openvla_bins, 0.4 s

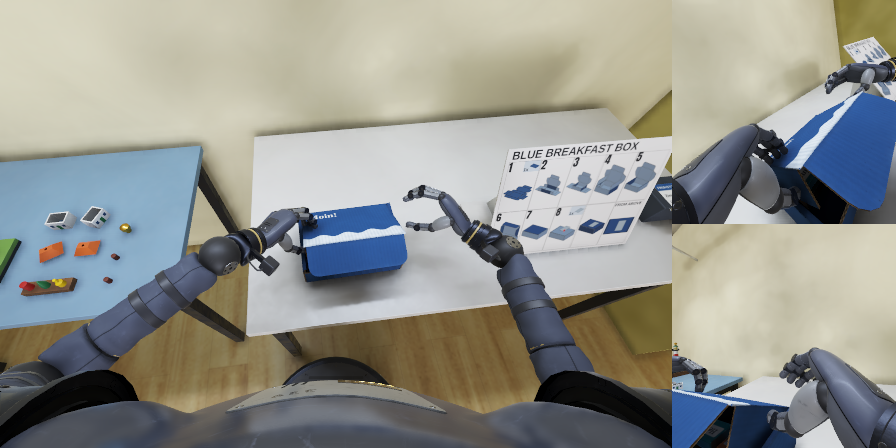R 182 -31 699, -87 5 49, -11 -99 -10, 48, tips 15 15 124, 21 78 125, 4 79 125, -13 79 121, -28 81 109. L -70 31 693, 49 33 81, -37 92 -15, 50, tips 14 -15 124, 20 -79 125, 4 -80 125, -12 -76 122, -28 -77 109. Base. Head 0 58. Camera 725, 0 -52 -85

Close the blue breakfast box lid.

102 125 96 97 168 110 186 128 119 128 128 137 128 128 137 128 128 137 128 129 134 128 128 128 128 128 128 128 92 128 128 128 128 128 129 128 128 128 128 128 128 128 128 128 128 128 128 128 128
